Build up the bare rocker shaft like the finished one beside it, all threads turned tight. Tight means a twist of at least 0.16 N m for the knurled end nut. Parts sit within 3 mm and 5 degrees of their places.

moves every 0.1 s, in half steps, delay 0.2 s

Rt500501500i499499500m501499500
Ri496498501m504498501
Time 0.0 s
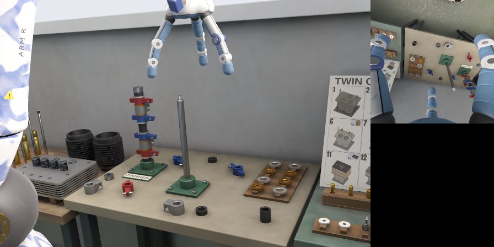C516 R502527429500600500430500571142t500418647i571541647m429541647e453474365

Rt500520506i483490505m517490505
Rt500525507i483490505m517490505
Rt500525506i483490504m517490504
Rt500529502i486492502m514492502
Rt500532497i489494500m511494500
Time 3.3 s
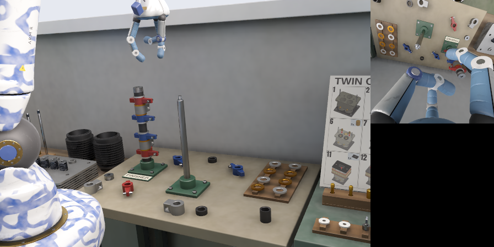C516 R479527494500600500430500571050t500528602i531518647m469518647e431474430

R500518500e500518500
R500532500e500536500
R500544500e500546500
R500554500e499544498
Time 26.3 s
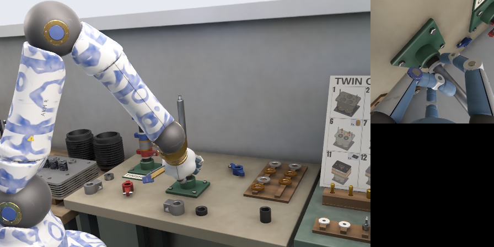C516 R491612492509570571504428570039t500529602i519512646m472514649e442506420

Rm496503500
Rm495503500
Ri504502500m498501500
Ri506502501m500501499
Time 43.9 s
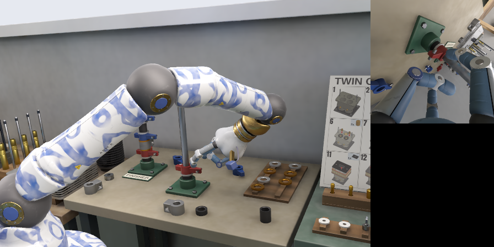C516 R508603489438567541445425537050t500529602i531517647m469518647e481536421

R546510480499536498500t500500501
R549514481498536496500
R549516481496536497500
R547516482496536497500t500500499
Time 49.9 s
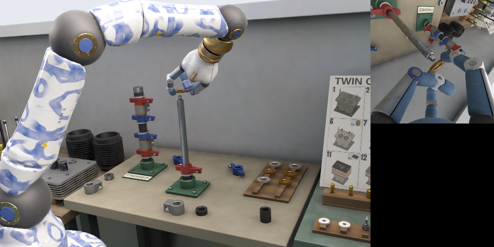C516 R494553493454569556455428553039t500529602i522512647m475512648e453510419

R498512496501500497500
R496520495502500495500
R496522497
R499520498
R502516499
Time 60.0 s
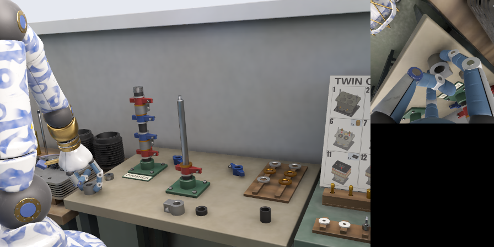C516 R420618499509597523533476591037t500529602i523510649m476510649e413501427

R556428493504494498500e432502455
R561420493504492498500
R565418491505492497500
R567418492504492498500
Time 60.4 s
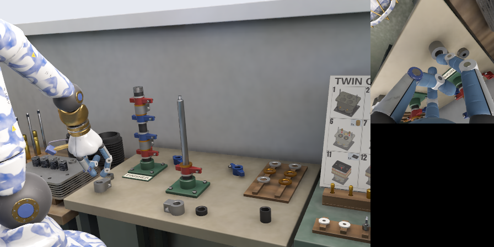C516 R431604498508596526530472591025t500529602i513508646m486509646e400501418

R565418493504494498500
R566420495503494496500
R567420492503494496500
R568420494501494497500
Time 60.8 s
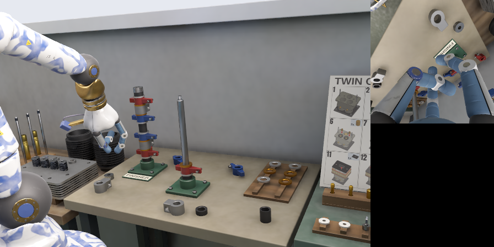C516 R445586497508595530525469592024t500529602i513508646m486509646e397502414

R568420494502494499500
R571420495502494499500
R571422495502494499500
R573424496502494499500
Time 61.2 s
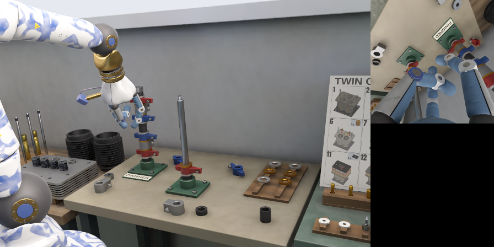C516 R459569495507594533520467592024t500529602i513508646m486509646e401501415

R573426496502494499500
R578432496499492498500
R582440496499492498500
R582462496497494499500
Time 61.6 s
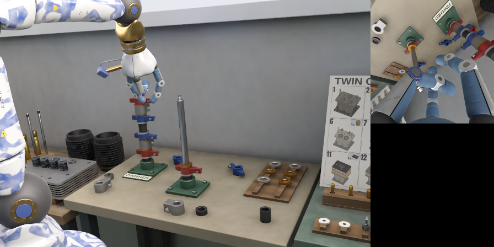C516 R474553494505594534515466593024t500529602i513508646m486509646e411500419

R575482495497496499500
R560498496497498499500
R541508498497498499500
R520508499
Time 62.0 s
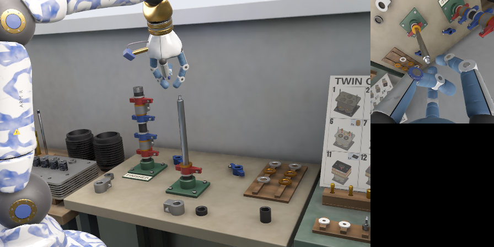C516 R489548493504595532511468594024t500529602i513508646m486509646e423501424

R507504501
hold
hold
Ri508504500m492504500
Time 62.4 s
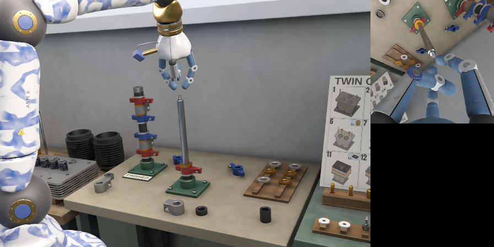C516 R492549493504595532511468594024t500529603i513508646m486509646e425502425

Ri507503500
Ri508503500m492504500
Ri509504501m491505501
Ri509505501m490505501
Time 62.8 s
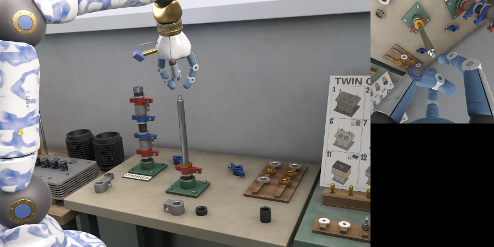C516 R492549493504595532511468594034t500529602i519511646m480512646e425502425

Ri509506501m491505501
Ri507504500m494503500
hold
hold
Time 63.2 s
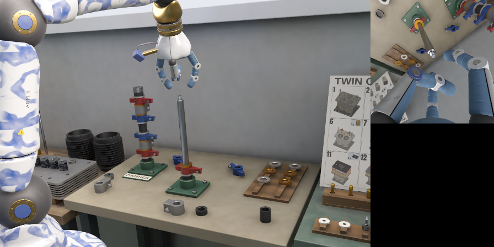C516 R492549493504595532511468594048t500529602i528517647m470517647e425502425

R489506519498500501500i501501500
R476514538496500502500
R460530550492500502500
R446546550491502500500
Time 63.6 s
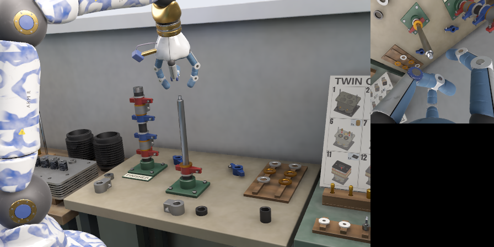C516 R490550496504595530511469595051t500529602i530518647m469518647e426502426

R435558540491504500500
R429566527492506502500
R426570516492506502500
R427574509492506502500
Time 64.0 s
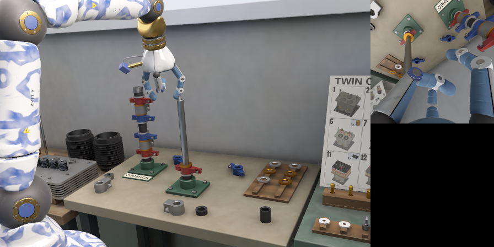C516 R477562505504597524514476596051t500529602i530518647m469518647e423502428

R426572502494506501500
R427574500495506503500
R427572495496506502500
R426574493498506501500
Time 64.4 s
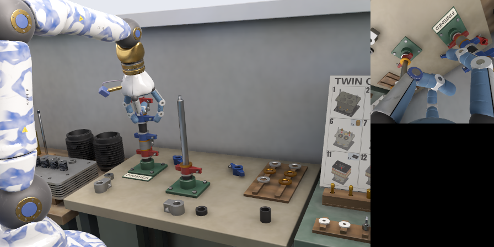C516 R461578506504598519518481596051t500529602i530518647m469518647e418501426

R425572492500504500500
R426572489503504501500
R425572487503504501500
R427570486504504500500
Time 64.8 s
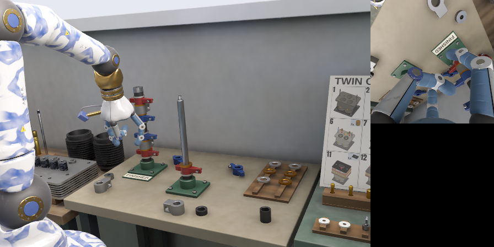C516 R446594504505598518522481596051t500529602i530518647m469518647e414501424

R431564486506504499500
R438556486506504499500
R453542489504502500500
R468530493
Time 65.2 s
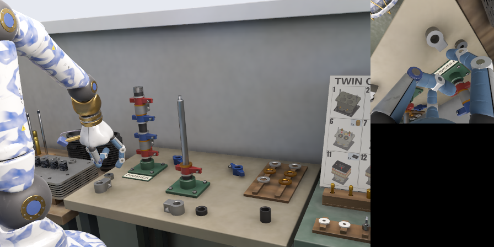C516 R431608502506597522525477594051t500529602i530518647m469518647e412501423

R484514494503500501500
R495504498
hold
hold
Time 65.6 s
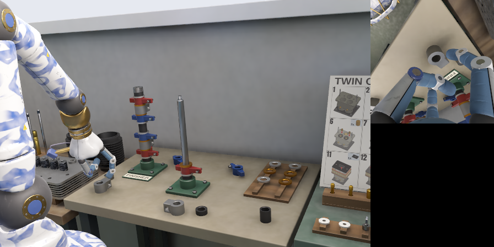C516 R427612501507597524525475594051t500529602i530518647m469518647e412501423

R500520500
R500540500
R500540500
R497524499
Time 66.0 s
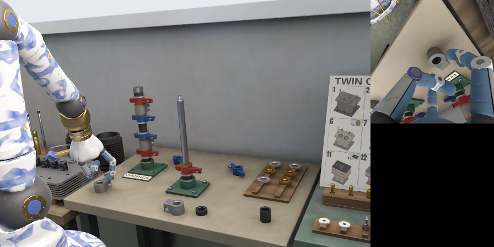C516 R427616501506597523525476594051t500529602i530518647m469518647e414501427

R499512498
R500504500
hold
hold
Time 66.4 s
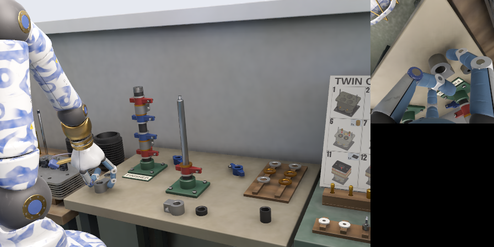C516 R427619501506597523525476594051t500529602i530518647m469518647e416501429

Ri492495500m508495500
Ri493496501m507496501
Ri493496501m507496501
Ri492495500m508496500
Ri492495499m509495499
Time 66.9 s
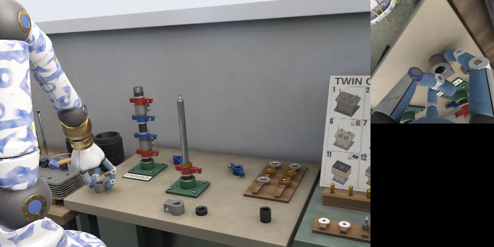C516 R427619501506597524525476594042t500529602i525515647m474515647e416501429

Ri491494499m509495499
Ri489495498m510496499
Rm510497498
hold
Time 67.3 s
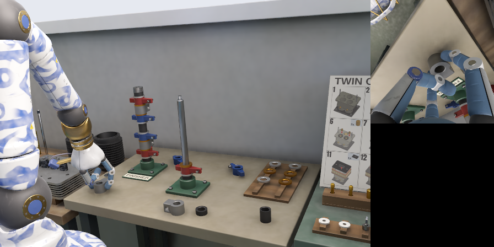C516 R427619501507597524525475594038t500529602i523511649m477512649e416501429

Ri490497497m511497497
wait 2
R514482498
R531458494
R546434494502498499500
R556420493
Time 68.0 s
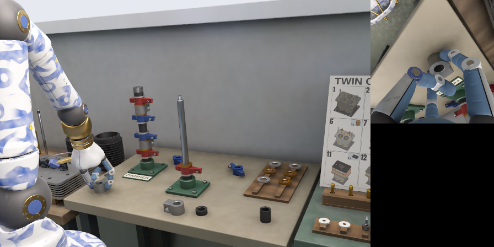C516 R429617501506597524525476594037t500529602i523510649m477511649e414501426

R561410493502498499500
R563408492504500498500
R563408492504500498500
R563410492504498498500
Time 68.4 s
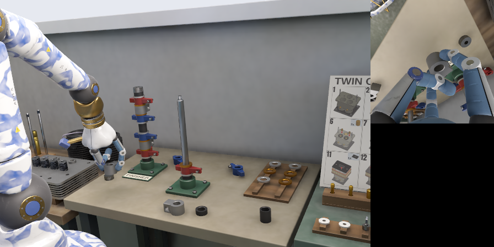C516 R440599499506597525524474594037t500529602i523510649m477511649e407501417

R565408491
R565410491502500499500
R565410493504500498500
R567412492504498498500
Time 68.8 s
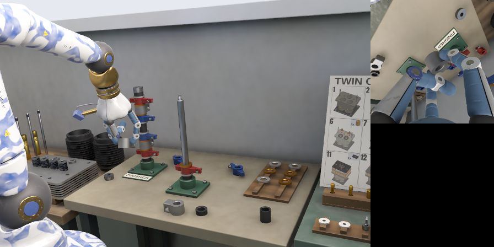C516 R453580497506596528523471593037t500529602i523509649m477510649e406501414

R567412492504498498500
R570414493
R576420492502500499500
R580430491502500499500
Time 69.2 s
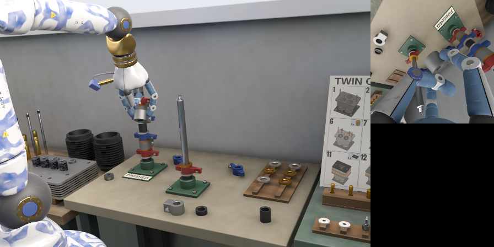C516 R467561495507595531521469592037t500529602i523509649m477510649e410500417

R581450492
R574474493499500498500
R561496497
R545506496
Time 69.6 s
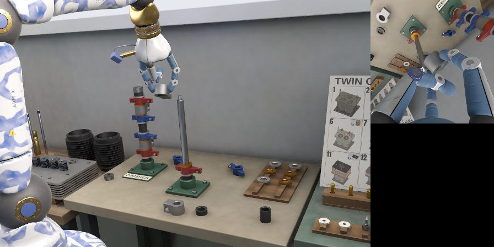C516 R484547493507595531521468592037t500529602i523509649m477510649e420501423

R523506498
hold
hold
hold
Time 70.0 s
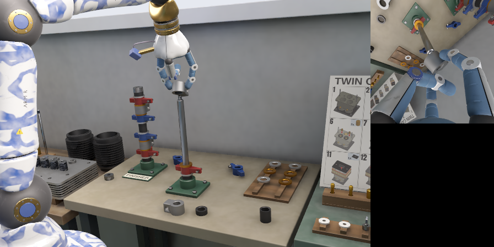C516 R492548493507595531521468593037t500529602i523509649m477510649e424501425

hold
R500500500
R499502498506500499500
R498504496520500495500
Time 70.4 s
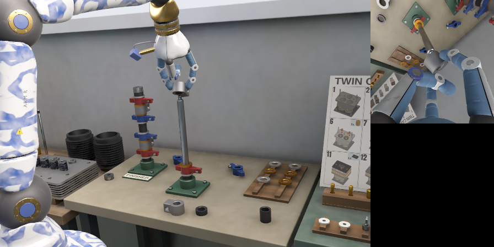C516 R492548493507595531521468592037t500529602i523509649m477510649e423501425

R497504495532502493500
R497504495536502492500
R497504495536502492500
R499504494536502492500
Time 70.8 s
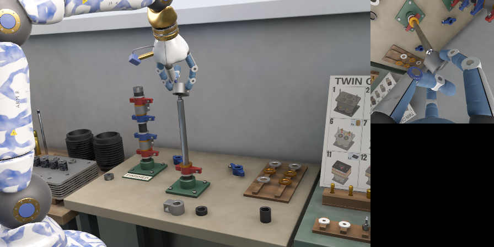C516 R491549493511588546520453586037t500529602i523509649m477510649e416500419

R499506494536502492500
R497508495536502492500
R498508496528502493500e475502490
R500512496
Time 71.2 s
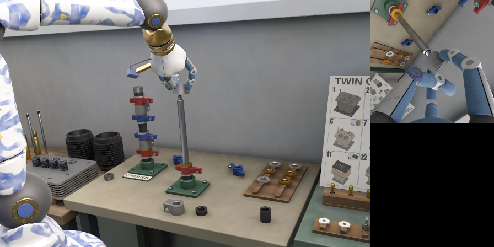C516 R491550492517573567517431570037t500529602i523509649m477510649e408501414

R502516499
R500518500
R498518501
R498518501
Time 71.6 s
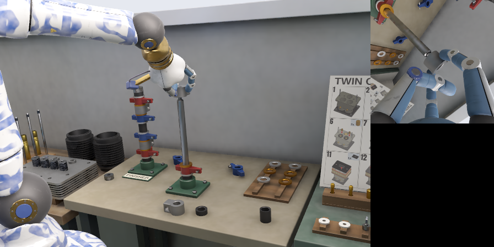C516 R491553492519566573516425564037t500529602i523509649m477510649e407501414

R500522500
R499528498
R499540498
R499554498
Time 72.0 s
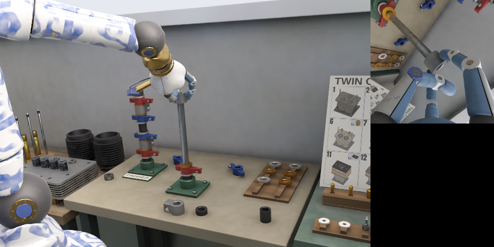C516 R491557492519566573516425564037t500529602i523509649m477510649e407501414

R499566498
R499574498
R499580498
R499582498
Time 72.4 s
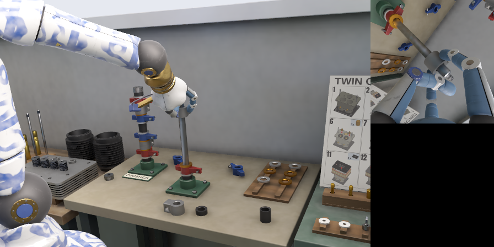C516 R491569492519566573516425564037t500529602i523510649m477510649e411500416

R499582498
R499582498
R498576496
R498562496
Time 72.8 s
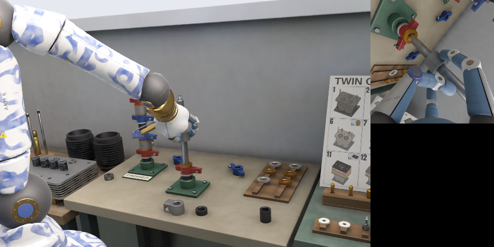C516 R491587492519566573516425564037t500529602i523510649m477511649e420501420

R497544499
R497530499
R499516498
R499506498
